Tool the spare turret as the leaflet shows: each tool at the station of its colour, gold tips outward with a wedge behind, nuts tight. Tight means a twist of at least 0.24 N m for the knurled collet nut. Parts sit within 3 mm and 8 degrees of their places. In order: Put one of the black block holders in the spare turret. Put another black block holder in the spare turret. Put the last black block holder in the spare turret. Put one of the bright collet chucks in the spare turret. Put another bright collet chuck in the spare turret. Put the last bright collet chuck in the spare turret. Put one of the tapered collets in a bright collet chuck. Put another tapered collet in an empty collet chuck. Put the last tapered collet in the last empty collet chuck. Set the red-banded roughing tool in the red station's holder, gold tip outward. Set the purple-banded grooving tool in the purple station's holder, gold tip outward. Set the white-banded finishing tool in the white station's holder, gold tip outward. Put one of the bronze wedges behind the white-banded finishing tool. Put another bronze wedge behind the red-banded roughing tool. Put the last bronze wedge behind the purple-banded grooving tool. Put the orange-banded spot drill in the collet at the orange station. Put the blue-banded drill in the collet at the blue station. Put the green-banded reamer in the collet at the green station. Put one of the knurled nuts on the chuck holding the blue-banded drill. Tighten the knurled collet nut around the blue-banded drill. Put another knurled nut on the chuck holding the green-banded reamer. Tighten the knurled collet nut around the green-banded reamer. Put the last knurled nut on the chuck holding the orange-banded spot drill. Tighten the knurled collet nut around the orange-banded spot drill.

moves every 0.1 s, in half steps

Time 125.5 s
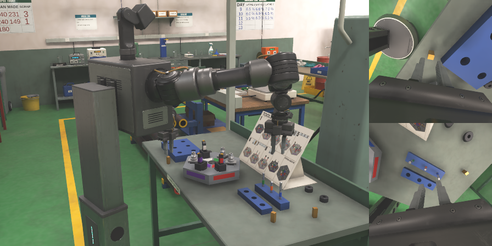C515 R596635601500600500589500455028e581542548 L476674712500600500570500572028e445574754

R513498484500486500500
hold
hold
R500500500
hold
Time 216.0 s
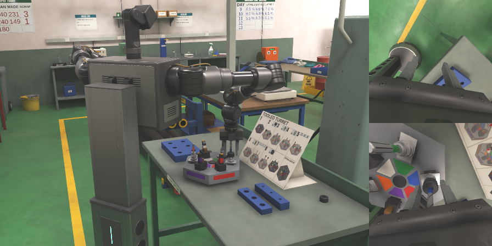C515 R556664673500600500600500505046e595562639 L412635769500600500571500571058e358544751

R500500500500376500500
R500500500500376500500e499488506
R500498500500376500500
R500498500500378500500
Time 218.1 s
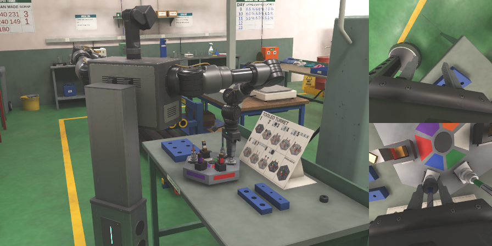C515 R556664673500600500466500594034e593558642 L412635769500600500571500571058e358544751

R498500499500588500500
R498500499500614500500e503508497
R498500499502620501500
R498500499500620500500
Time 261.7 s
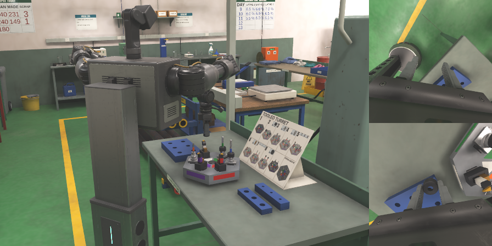C515 R528654733501600501516501401034e553555685 L412635769500600500571500571058e358544751

R472464420497416501500e529446478
R471472422497418501500e521452481
R470474419497418501500
R470478419497418501500
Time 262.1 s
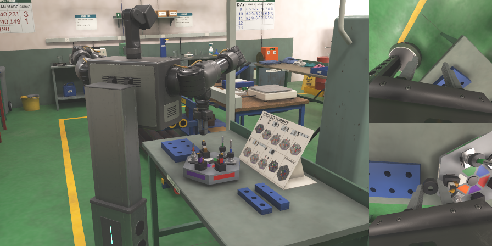C515 R523648717501600500565500424034e558545680 L412635769500600500571500571058e358544751

R470476419498418499500
R473476423498418499500
R473478423497418501500e500464489
R471478422497418501500e500466491
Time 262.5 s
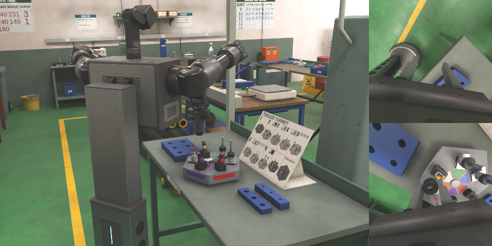C515 R517644702501600500595499470034e559538678 L412635769500600500571500571058e358544751

R471478422499420502500e494468493
R471478422500420500500
R473488427500424500500
R476500435498432499500
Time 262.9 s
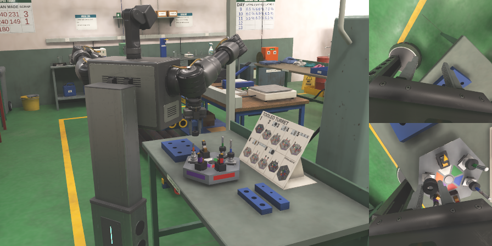C515 R512640689501600500598499518034e558533677 L412635769500600500571500571058e358544751

R483514453497452501500
R491524476497474501500
R498526490
hold
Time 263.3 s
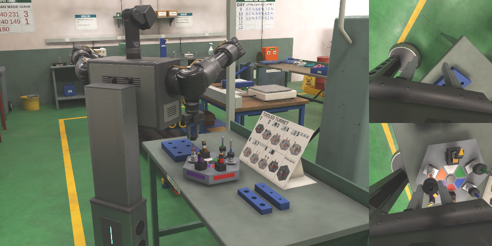C515 R509643681501600499589500545034e557537679 L412635769500600500571500571058e358544751

hold
hold
hold
hold
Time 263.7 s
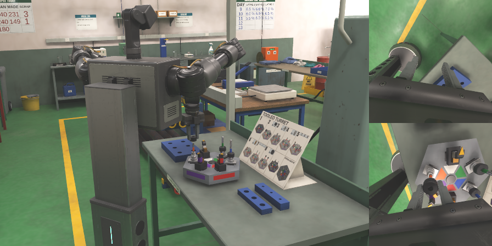C515 R509644681501600499589500545034e557537679 L412635769500600500571500571058e358544751

R500510500502500501500
R500520500
R500534500502500501500e499528508
R500540500
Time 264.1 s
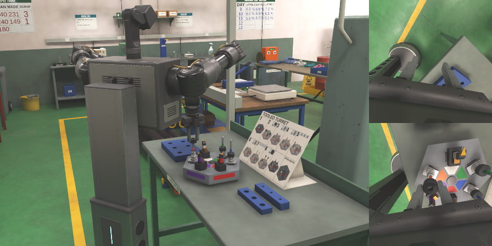C515 R509648681500600500589500545034e557540680 L412635769500600500571500571058e358544751

R500544500
R500544500
R500546500
R501546498
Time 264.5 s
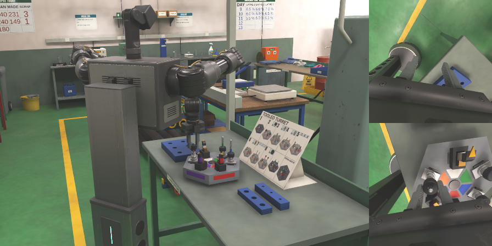C515 R509657681500600500589500545034e557549682 L412635769500600500571500571058e358544751

R500538500
R500530500e507540499
R500518500e508530497
Re503512499
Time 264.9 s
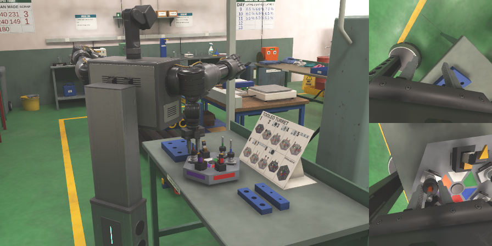C515 R509663681500600500589500545035e558556682 L412635769500600500571500571058e358544751

hold
hold
hold
R500504500502546501500
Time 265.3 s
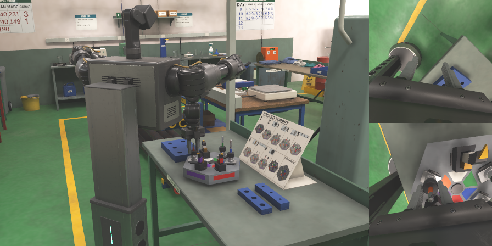C515 R509663681500600500589500545034e558556682 L412635769500600500571500571058e358544751

R500504500502590501500
R500504500500618500500
R498504499500622500500e500508500 Le500502500
R498504499500624500500
